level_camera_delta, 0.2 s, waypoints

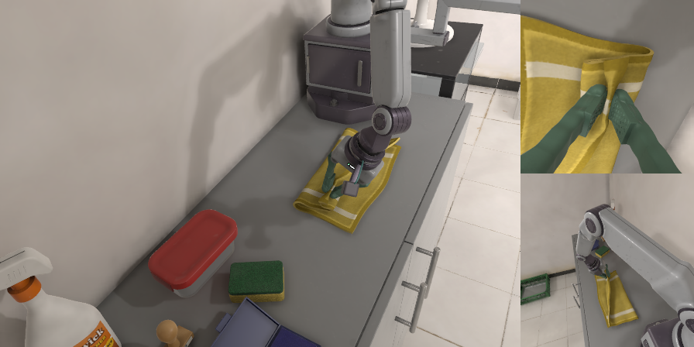R 84 563 603, -40 88 26, -71 -47 52, 3. Camera 1434, -7 64 76, 99 11 0

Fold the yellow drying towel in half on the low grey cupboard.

R507512485504489505497
